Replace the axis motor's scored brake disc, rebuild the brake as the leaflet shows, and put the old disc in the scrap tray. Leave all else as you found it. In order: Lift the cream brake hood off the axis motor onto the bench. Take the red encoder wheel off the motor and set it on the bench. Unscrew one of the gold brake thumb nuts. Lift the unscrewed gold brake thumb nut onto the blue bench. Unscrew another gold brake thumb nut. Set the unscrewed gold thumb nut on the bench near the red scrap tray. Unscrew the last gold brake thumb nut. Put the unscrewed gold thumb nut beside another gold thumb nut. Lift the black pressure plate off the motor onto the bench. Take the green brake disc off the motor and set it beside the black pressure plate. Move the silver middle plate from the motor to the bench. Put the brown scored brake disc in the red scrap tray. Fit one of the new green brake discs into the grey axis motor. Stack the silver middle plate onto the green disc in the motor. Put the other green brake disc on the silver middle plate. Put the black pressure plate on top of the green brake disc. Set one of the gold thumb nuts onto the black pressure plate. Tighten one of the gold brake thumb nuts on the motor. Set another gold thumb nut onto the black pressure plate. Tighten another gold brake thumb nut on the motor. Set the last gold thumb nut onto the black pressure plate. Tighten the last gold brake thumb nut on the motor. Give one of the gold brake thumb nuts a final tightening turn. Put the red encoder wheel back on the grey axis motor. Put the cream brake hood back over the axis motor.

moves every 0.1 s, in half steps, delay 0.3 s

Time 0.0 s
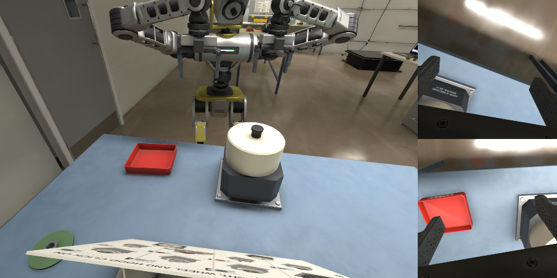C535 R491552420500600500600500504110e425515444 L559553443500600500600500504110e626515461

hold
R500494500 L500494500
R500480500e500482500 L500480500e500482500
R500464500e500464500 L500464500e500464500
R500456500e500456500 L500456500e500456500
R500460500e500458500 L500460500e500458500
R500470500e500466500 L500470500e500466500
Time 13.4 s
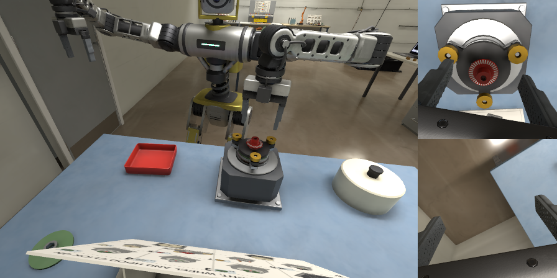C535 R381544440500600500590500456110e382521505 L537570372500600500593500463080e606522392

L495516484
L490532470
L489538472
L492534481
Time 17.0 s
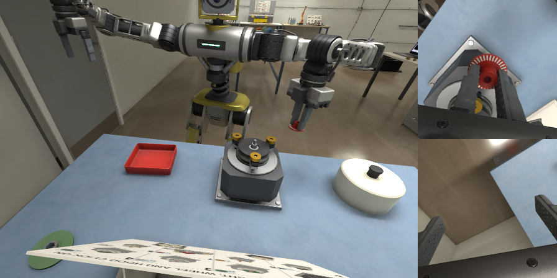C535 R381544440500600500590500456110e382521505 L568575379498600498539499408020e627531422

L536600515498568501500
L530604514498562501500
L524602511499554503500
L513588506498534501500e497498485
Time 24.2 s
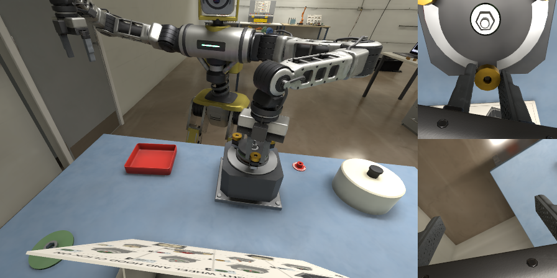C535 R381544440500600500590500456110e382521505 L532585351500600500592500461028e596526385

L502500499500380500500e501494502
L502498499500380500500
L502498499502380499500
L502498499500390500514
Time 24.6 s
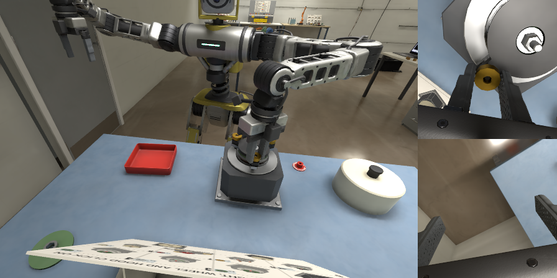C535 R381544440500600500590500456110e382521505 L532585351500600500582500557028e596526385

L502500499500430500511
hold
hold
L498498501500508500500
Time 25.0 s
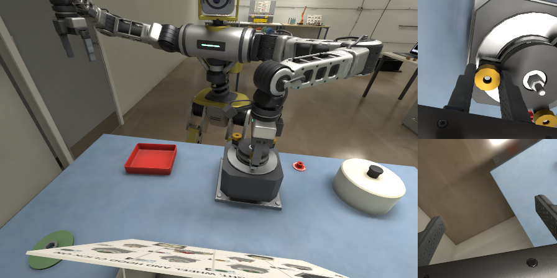C535 R381544440500600500590500456110e382521505 L533585351500600500509500600037e596526385

L500498500500550500500e500496500
L500500500500594500500
L500502500500616500500
L500502500500620500500e500502500
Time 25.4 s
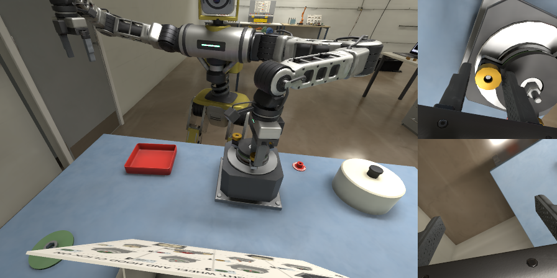C535 R381544440500600500590500456110e382521505 L533585351500600500500500600039e596526385

L500500500500620500500
L500498500500618500500
L500500500500618500500e500498500
L500500500500620500500
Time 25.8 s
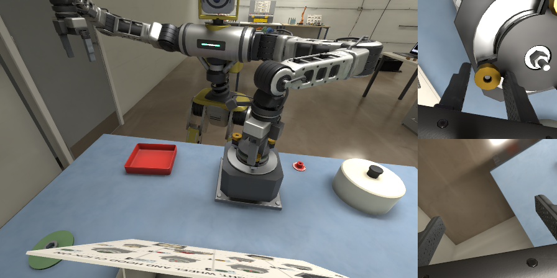C535 R381544440500600500590500456110e382521505 L533585351500600500571500571039e596526385

L500500500500620500500
L501502502500620500500
L500500500498620501500e500500500
L500500500498620501500
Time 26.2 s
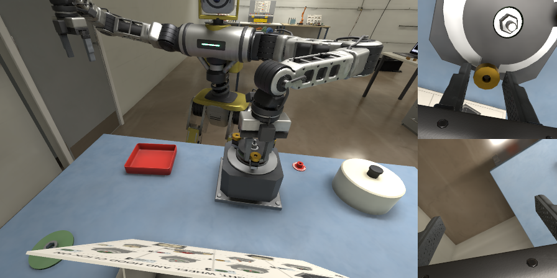C535 R381544440500600500590500456110e382520505 L533585351500600500599500489039e596526385

L500500500500618500500
L500500500500618500500e500500500
L500500500498620501500
L500500500497620499500
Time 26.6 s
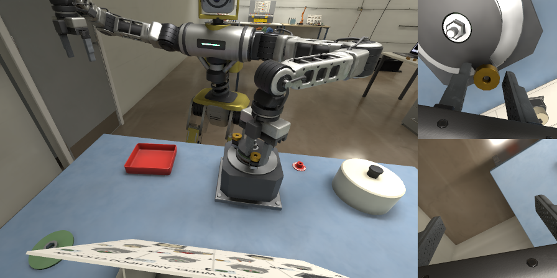C535 R381544440500600500590500456110e382520505 L533585351499600500553500415039e596527385

L500500500499620498500e500500500
L500500500500620500500
L500500500500618500500
L500500500498618501500e501496502
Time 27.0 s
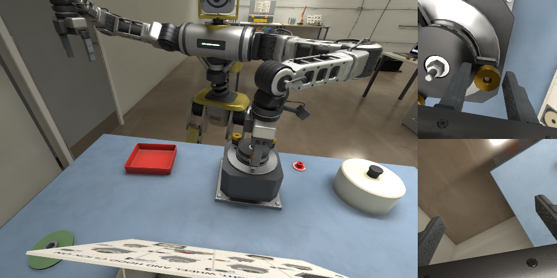C535 R381544440500600500590500456110e382520505 L533585351499600500467500406039e597528385

L500500500498620501500
L500498500500620500500
L500500500500620500500
L500500500498610501480e500498500
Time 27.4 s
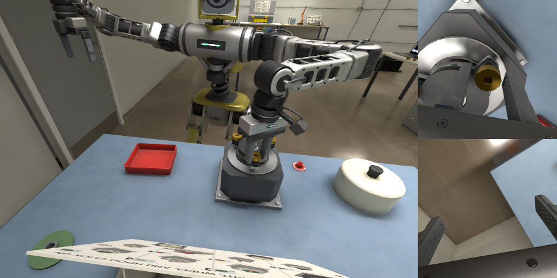C535 R381544440500600500590500456110e382521505 L533585351499600500406500467039e596527385

L500500500498568501500
L500500500500526500500
hold
hold
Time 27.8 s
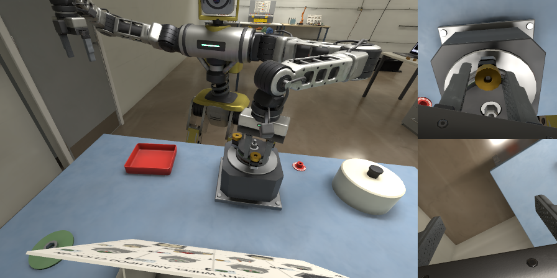C535 R381544439500600500590500456110e382521505 L533585351499600500414499551034e596528385

hold
L502500499500448500500
L502500499500400500500
L502500499502382499500
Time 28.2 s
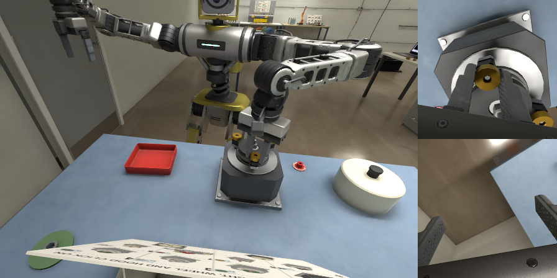C535 R381544440500600500590500456110e382521505 L533585351499600500421499561029e596527385

L502500499502380499500e500496500
L502500499502380499500
L502500499502380499500
L502500499501380497500e501492502
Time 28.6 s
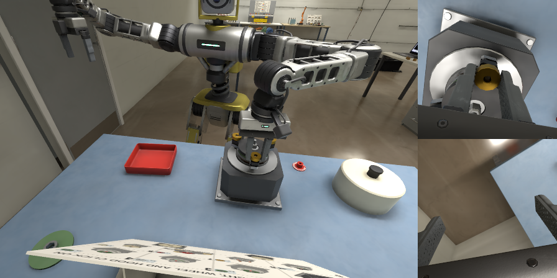C535 R381544440500600500590500456110e382521505 L532585351499600501400499495029e596528385

L502500499501380497500
L502500499502380499500
L502500499502380499500
L502500499502380499500e500496500
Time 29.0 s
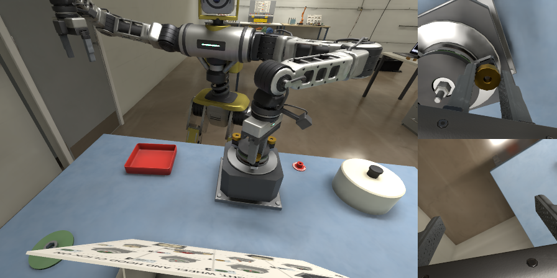C535 R381544440500600500590500456110e382521505 L532585351499600500441500419029e596527385

L502500499502380499500
L502500499502380499500
L502500499500380500500e500498500
L502500499501380502500
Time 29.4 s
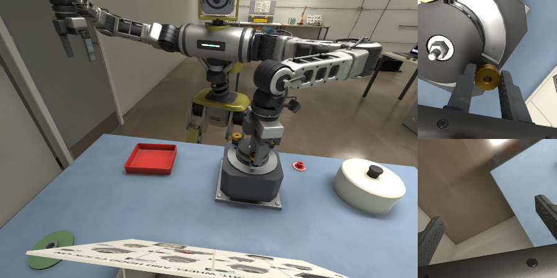C535 R381544440500600499590500456110e382521505 L532585351500600500527500404029e596527385

L502500499501380502500
L502500499500380500500e501492502
L502500499500380500500
L502500499503380501500
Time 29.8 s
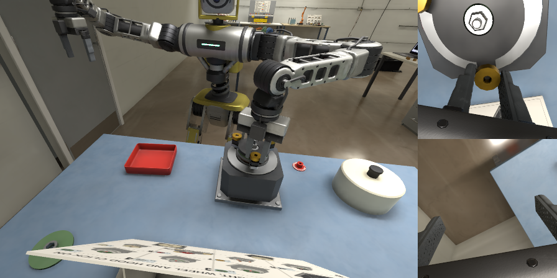C535 R381544440500600500590500456110e382521505 L532585351500600500587500451029e596527385

L502500499501380502500
L502500499500380500500e500496500
L502500499502380499500
L502500499502380499500
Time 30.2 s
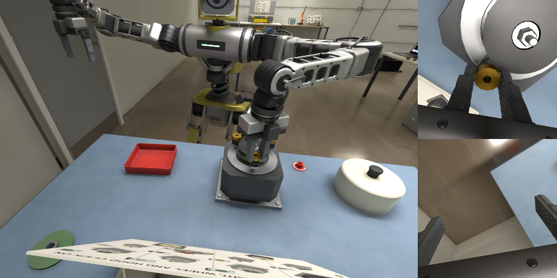C535 R381544440500600500590500456110e382521505 L532585351499600501588500547029e596526385

L502500499500388500515e501494502
L502500499499430498511
hold
L498500501502496499500
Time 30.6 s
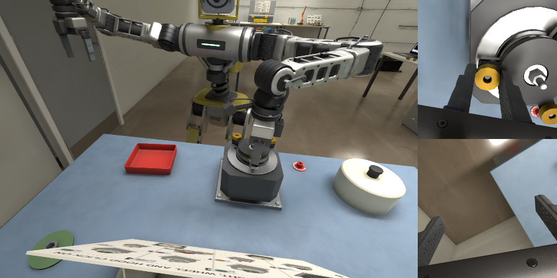C535 R381544440500600500590500456110e382521505 L533585351499600500518500598030e596526385

L498500501500508500500
L500500500500550500500
L500500500500594500500
L500500500500616500500
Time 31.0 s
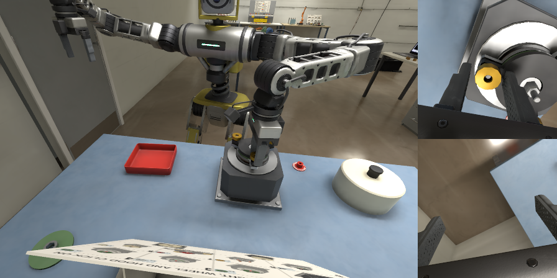C535 R381544440500600500590500456110e382521505 L533585351500600500498500600040e596525385

L500500500498620501500e500500500
L500500500500620500500
L500500500500620500500
L500500500500620500500e500502500
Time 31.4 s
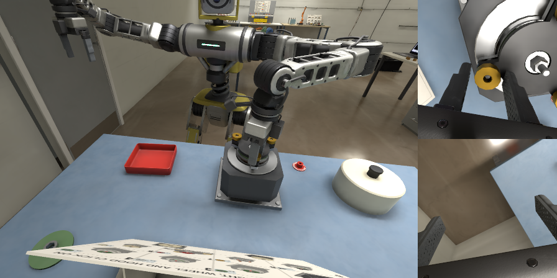C535 R381544440500600500590500456110e382521505 L533585351500600500562500578040e596526385

L500500500500618500500
L500500500500618500500
L500500500500620500500e500500500
L500500500500620500500
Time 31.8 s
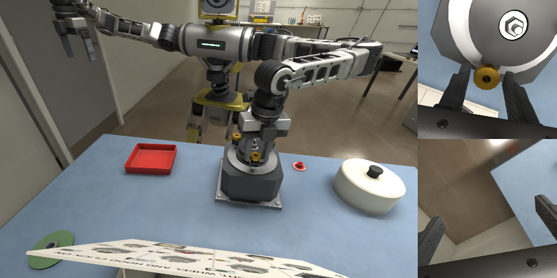C535 R381544440500600500590500456110e382521505 L533585351500600500600500500040e596526385

L500500500498620501500
L500500500498618501500e501496502
L500500500500618500500
L500498500500620500500
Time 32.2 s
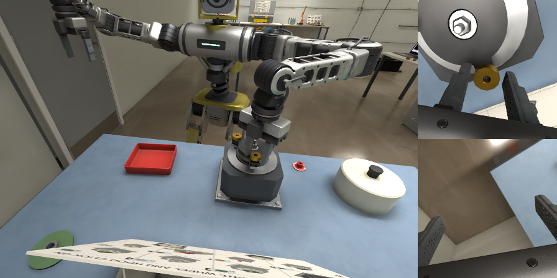C535 R381544440500600500590500456110e382520505 L533585351500600500562501422040e596527385

L500500500500620500500
L500502500497620499500e500498500
L500500500498620501500
L500498500500618500500
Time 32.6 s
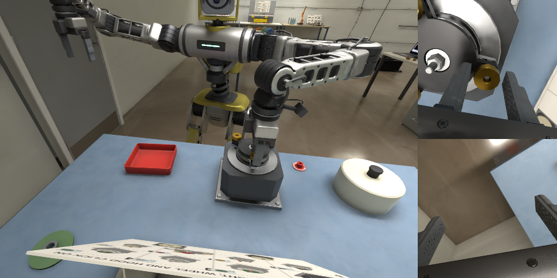C535 R381544440500600500590500456110e382521505 L533584351499600501478500403040e596527385

L500500500500618500500
L500500500498620501500e500502500
L500500500498620501500
L500500500498620501500
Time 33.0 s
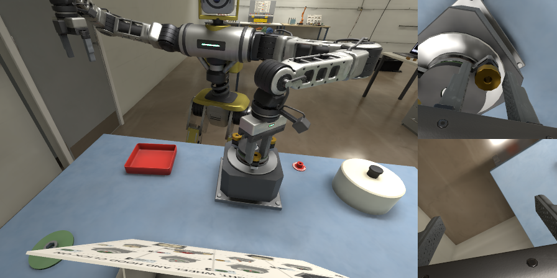C535 R381544440500600500590500456110e382521505 L533585351500600501410500456040e596527385

L500502500500610500480e500500500
L500500500500570500500
hold
hold
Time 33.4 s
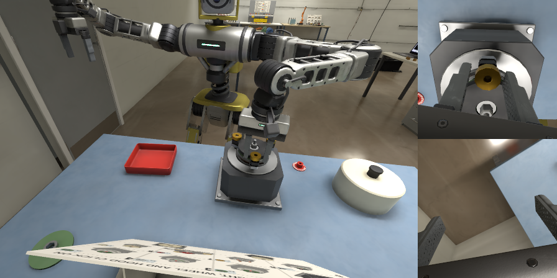C535 R381544440500600500590500456110e382521505 L533585351499600500406499533040e596528385

hold
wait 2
L502498499499450498500
L502498499499400498500
L502498499500382500500e501492502
